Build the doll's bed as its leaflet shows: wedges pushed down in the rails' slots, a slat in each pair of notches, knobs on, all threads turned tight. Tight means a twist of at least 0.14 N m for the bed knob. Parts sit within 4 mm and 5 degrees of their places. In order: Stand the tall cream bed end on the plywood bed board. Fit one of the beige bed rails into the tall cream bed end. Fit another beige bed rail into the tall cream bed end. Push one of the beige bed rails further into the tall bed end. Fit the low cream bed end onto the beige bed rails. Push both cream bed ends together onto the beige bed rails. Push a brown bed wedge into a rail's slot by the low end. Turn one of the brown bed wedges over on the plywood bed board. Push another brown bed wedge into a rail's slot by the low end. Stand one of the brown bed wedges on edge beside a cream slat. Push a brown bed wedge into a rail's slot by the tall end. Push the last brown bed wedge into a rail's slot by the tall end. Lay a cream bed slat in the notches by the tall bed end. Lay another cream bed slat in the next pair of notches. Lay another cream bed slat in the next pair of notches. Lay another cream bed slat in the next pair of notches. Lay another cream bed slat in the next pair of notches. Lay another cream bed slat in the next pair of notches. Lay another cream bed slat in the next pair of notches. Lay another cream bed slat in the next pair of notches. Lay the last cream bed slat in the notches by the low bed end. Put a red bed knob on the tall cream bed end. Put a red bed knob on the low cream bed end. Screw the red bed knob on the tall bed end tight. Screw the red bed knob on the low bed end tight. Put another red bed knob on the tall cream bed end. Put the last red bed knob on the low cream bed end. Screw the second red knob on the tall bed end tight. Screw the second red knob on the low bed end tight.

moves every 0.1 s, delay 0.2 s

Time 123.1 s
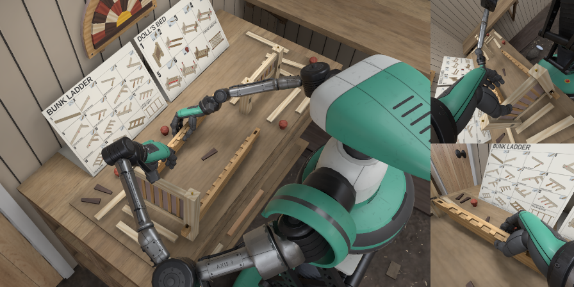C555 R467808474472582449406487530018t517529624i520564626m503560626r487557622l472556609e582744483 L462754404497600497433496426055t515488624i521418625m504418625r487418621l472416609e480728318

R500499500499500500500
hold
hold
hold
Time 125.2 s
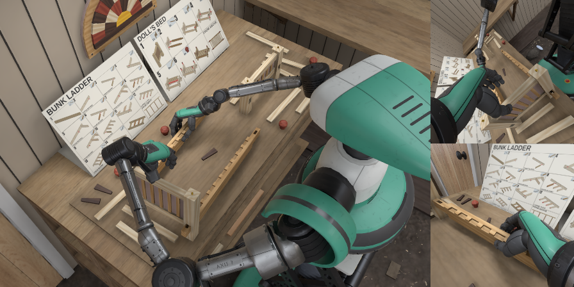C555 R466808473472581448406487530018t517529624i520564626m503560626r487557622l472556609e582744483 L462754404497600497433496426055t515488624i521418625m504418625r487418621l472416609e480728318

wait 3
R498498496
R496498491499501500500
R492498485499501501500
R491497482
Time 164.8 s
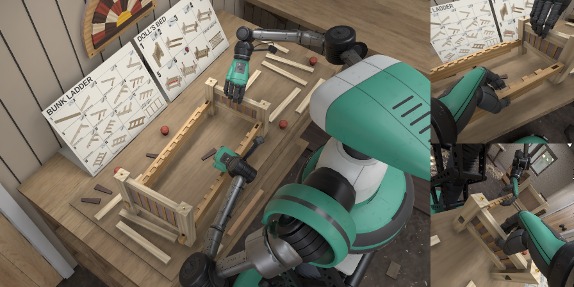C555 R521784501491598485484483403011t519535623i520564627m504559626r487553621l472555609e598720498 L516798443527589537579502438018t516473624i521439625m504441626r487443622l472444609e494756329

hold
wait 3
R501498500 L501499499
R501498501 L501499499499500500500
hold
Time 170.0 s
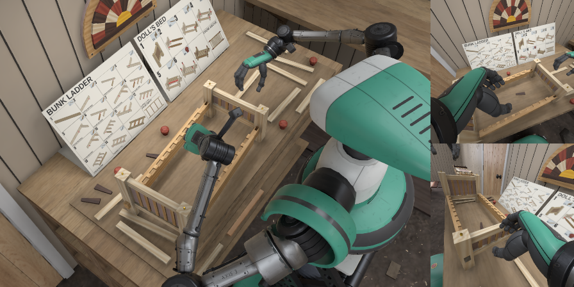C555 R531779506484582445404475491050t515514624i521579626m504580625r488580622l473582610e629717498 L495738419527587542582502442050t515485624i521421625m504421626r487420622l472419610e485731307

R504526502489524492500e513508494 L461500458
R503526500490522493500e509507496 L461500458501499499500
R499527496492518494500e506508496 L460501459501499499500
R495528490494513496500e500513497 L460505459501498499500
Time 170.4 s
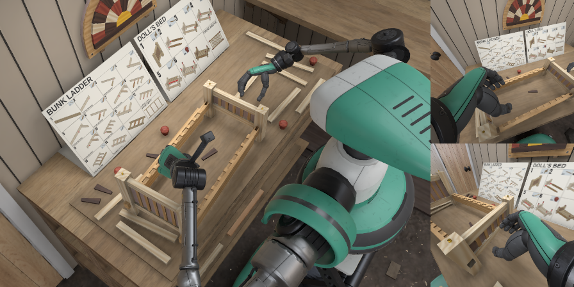C555 R532790507472574439405490531050t515514624i521579626m504580625r488580622l473582610e635721495 L479739402528586542582501443050t515485624i521421625m504421626r487420622l472419610e499709283

R492524487497507498500e497514497 L463514461501498500500
R492518488e496514498 L467526465502498499500
R495509493e497509499 L475538474
R498503497 L484548482501499499500
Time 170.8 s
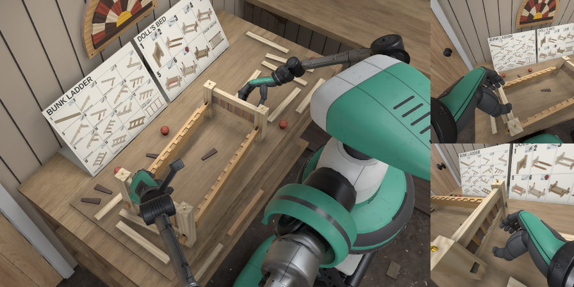C555 R531801503464570438413500550050t515514624i521579626m504580625r488580622l473582610e636726494 L462742384528585544583501445050t515485624i521421625m504421626r487420622l472419610e511692276

L493554491501499500500
L498556496501498500500
L500556499
L500556500500499499500
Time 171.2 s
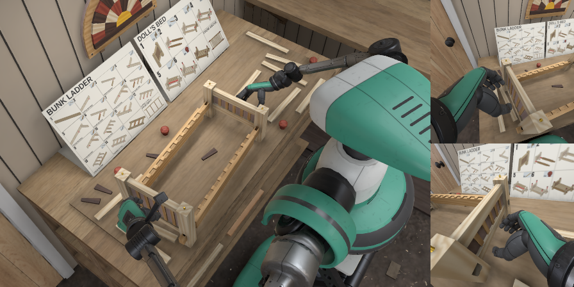C555 R529804501464570439413499550050t515514624i521579626m504580625r488580622l473582610e635728494 L454761376529583547584501446050t515485624i521421625m504421626r487420622l472419610e509696276

L501554501501499499500
L501550502
L504543505500499500500
L507536509500499500500
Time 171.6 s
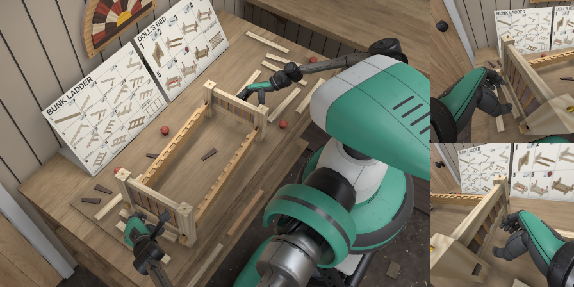C555 R529804501464570439413499550050t515514624i521579626m504580625r488580622l473582610e635728494 L454785376529582549585501448050t515485624i521421625m504421626r487420622l472419610e503706279

L508527512
L507518512
L503509507
R500500500
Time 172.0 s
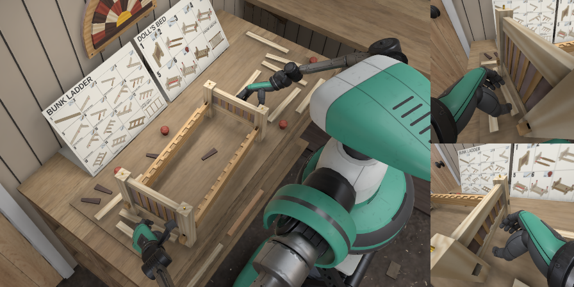C555 R529804501464570439413499550050t515514624i521579626m504580625r488580622l473582610e635728494 L457801380529582550586501449050t515485624i521421625m504421626r487420622l472419610e500717282

hold
hold
hold
hold
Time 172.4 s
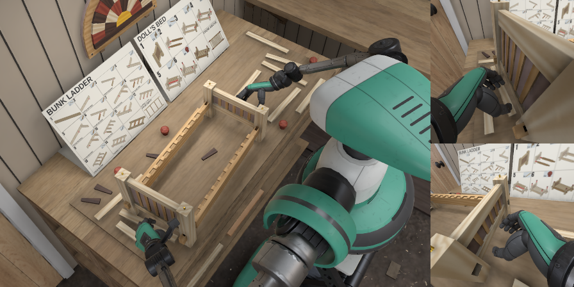C555 R529804501464570439413499550050t515514624i521579626m504580625r488580622l473582610e635728494 L458803382529582550586501449050t515485624i521421625m504421626r487420622l472419610e499719284

hold
L500500500
R500500501
hold
L500500500
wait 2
R499500499
R499500498 L501500502
R498500496 L504500505
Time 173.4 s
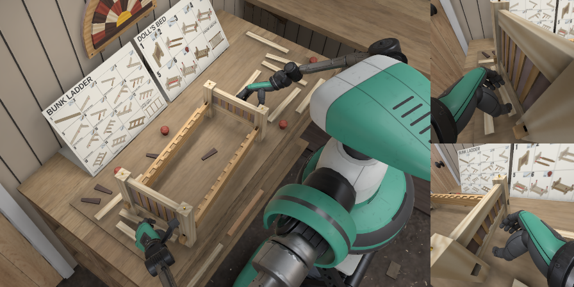C555 R529804502464570439413499550050t515514624i521579626m504580625r488580622l473582610e635728494 L458803382529582550586501449050t515485624i521421625m504421626r487420622l472419610e499719284

R497500495e500504499 L506500509
R495499493500499500500e499504499 L508500512
R494500491 L509499515
R493500490500499500500 L512500518500500499500
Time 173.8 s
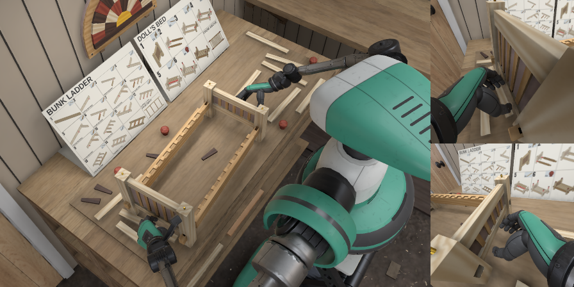C555 R528804500464570439413499550050t515514624i521579626m504580625r488580622l473582610e635729493 L459804385528582550586501449049t515485624i520421625m504421626r487420622l472419610e499720284

R492500488 L512500519
R493501489499498500500 L511500517
R495501490 L510500514i502499500
R497500493 L508500510i503499500
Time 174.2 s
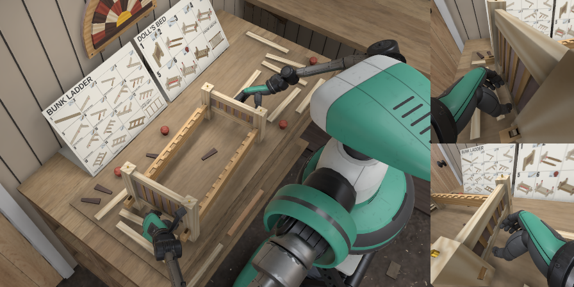C555 R525804496465571438413499549050t515514624i520579626m504580625r488580622l473582610e634729493 L462803390528582549587500450050t515485624i519421625m504421626r487420622l472419610e499724285

R498500496 L505500506
Ri501501499 Li503500500
R499500498500499500500
L502499502
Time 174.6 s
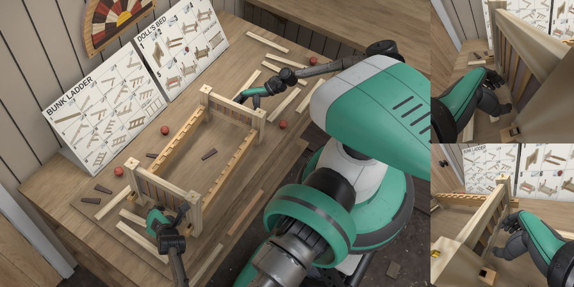C555 R524804494466570438412500548050t515514624i521579626m504580625r488580622l473582610e633730494 L464804393528582549587500450050t515485624i521420625m504421626r487420622l472419610e499727286

hold
Li501501501
hold
Ri500500501
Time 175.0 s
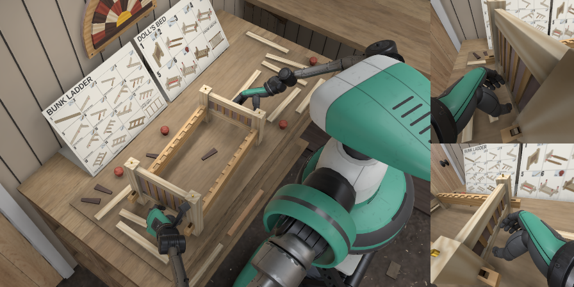C555 R524804494466570438412500548050t515514624i521580625m504580625r488580622l473582610e633730494 L465804394529582550586500450050t515485624i522420625m504421626r487420622l472419610e499727286

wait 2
R505492507 L496490493
R509484515 L491481486
R510481518 L490475484i499500499
R508485514i500499500 L493473487500501500500
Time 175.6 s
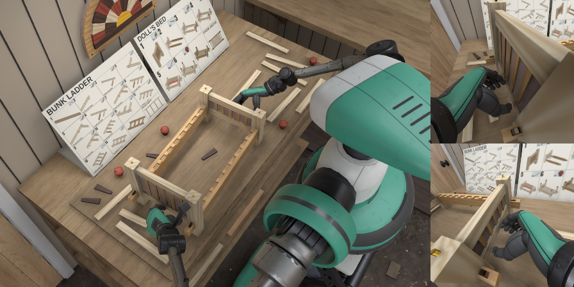C555 R525803495466570437412500548050t515514624i521580626m504580625r488580622l473582610e634729494 L464802393529582550586500449050t515485624i522421626m504421626r487420622l472419610e499725286

R505491508 L495475492
L498480497
R500499501 L499489499
L500496500
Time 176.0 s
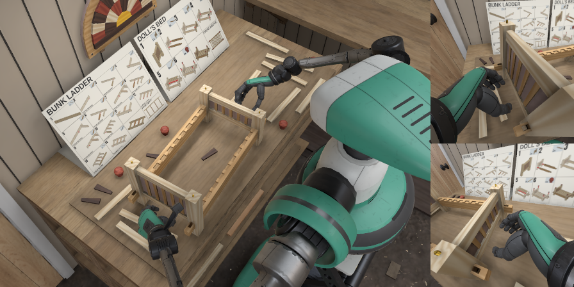C555 R528797501466570438412500548050t515514624i521579626m504580625r488580622l473582610e636726494 L461791387529582549586500449050t515485624i521421625m504421626r487420622l472419610e500715282

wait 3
Lt500501500i499498500
Lt500507501i498492502m500511495r500506498l500501500
Lt500516501i496483501m501526480r501523488l503516497
Lt500522499i495481499m502533461r502536468l506537483
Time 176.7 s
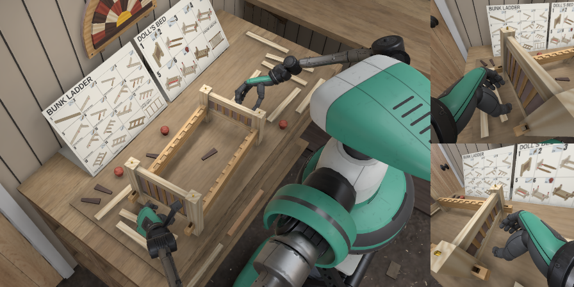C555 R528796501466570438412500548050t515514624i521579626m504580625r488580622l473582610e636726494 L461788387529582549586500448050t515485624i521421625m504421626r487420622l472419610e500713282

Lt500520498i496482497m502523457r503533455l506541461
Lm501510470r501516458l504526457
Lm500501488r501504475l500506470
Lm500501495l500499486
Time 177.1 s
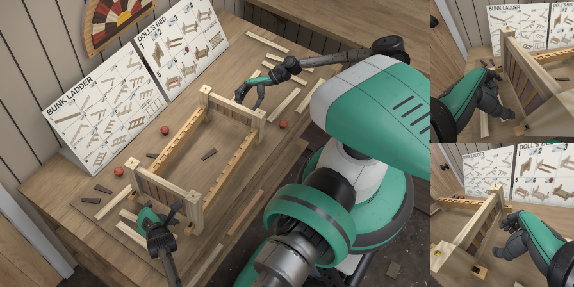C555 R528796501466570438412500548050t515514624i521579626m504580625r488580622l473582610e636726494 L461788387529582549586500448064t515507624i516400625m506454589r489456592l478455593e500713282

hold
L500494500r500500499l500499497
R500500500 L500483500l501500498
L500476500
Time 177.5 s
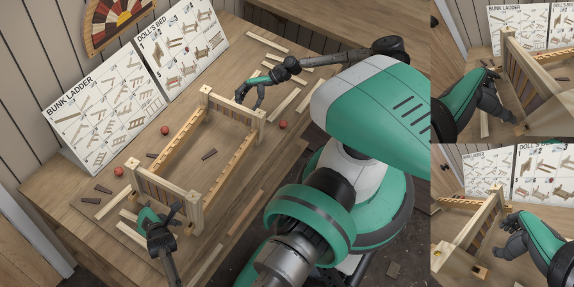C555 R528796501466570438412500548050t515514624i521579626m504580625r488580622l473582610e636726494 L461788387529582549586500448072t515512623i515394624m506456575r490460567l478461561e500713282

L501474500
L501476500
L500479500
L500486500
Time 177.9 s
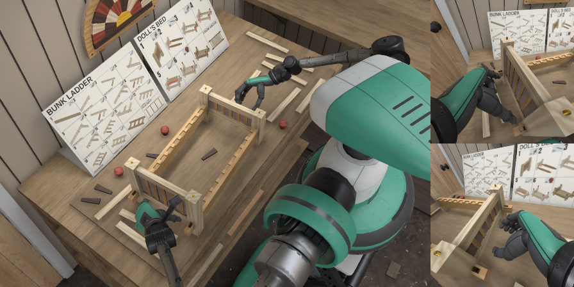C555 R528796501466570438412500548050t515514624i521579626m504580625r488580622l473582610e636726494 L461780387529582549586500449072t515512623i515394624m506457574r490460566l479461560e502709280

L500493500
L500498500
hold
hold
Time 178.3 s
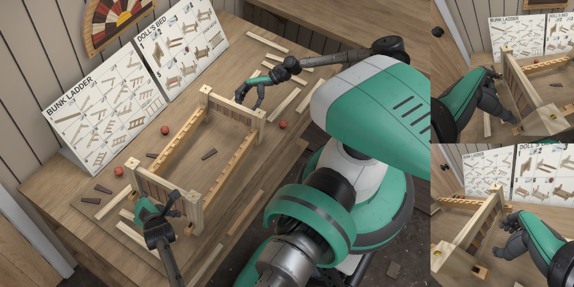C555 R528797501466570438412500548050t515514624i521579626m504580625r488580622l473582610e636726494 L461774387529582549586500448072t515512623i515394624m506457574r490460566l479461560e503705279

hold
L500486501498501499500t500495501i499505501
L500471504495503497500t500489502i499511502
L503461512491506496500t500487501i500511501
L508459522488508496500t500488499i500512497
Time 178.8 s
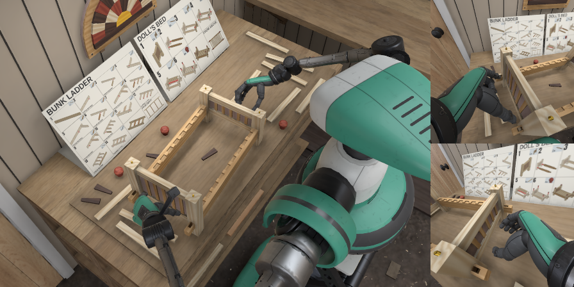C555 R528796501466570438412500548050t515514624i521579626m504580625r488580622l473582610e636726494 L461770387531583547585498448068t515510624i515397625m506457574r490460566l479461560e503705279

L513467534487508498500t500490493i500511491e471540531
L516479543487507500500t500489487i500513485e464543547
L519490549488507502500t501489484i501511486
L520497551489507504500t501490488i502510491
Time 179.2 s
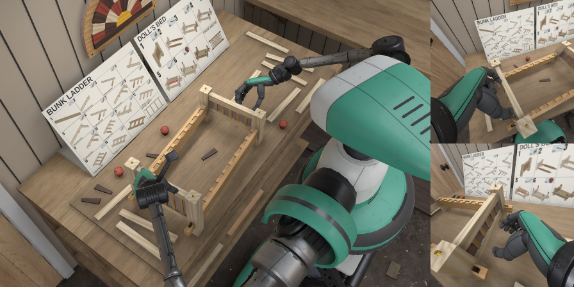C555 R528796501466570438412500548050t515514624i521579626m504580625r488580622l473582610e636726494 L465755398538588529579485440043t515493621i515415620m506457574r490460566l479461560e496714286

L522500552489507505500t501488493i502510496
L522501551490507506500t501490497i501509499
L521509548491506508500t501496499i501505500
L520520544492506509500i500504500
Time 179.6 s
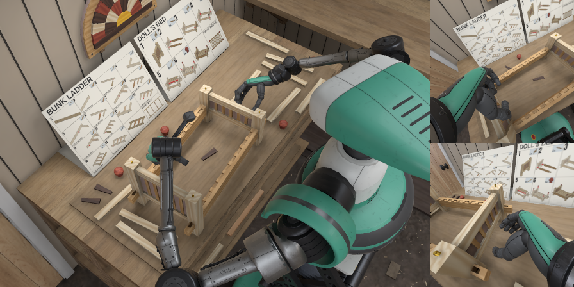C555 R528797501466570438412500548050t515514624i521579626m504580625r488580622l473582610e636726494 L473753419535593510574479436022t516480607i517428608m506457574r490460566l479461560e482728312

L518531537493505511500t500501500
L515539531494505512500t500499500e503509534
L513544528495505512500t500496500e505510530
L512546526496504511500t500497500e508512528
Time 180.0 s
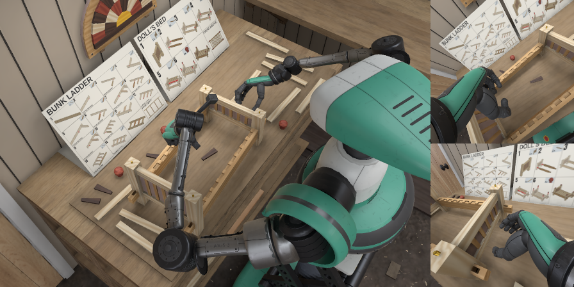C555 R528797501466570438412500548050t515514624i521579626m504580625r488580622l473582610e636726494 L480763436522598496571482432017t517477606i517433608m506457574r490460566l479461560e479732336

L513547525496504511500t500498499i501504499r500499499
L513547524497504512500t500499500i500501500r500499500
L513548524497504512500t500498499i500502499
L512547524498503512500t500499500i499498500
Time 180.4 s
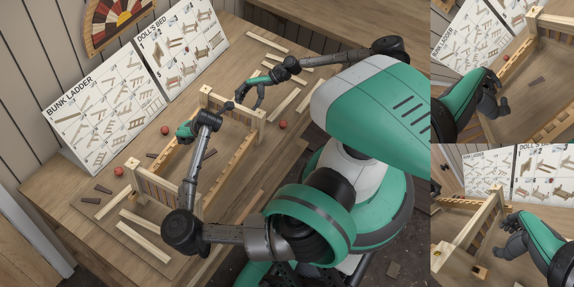C555 R528796501466570438412500548050t515514624i521579626m504580625r488580622l473582610e636725494 L485783448505599488569488429013t517474606i518435607m506457574r490460566l479461559e483737350

L511545522499503512500
L510543518499503510500t500500501e518513523
L508539513500502508500e516510518
L505535508500501505500
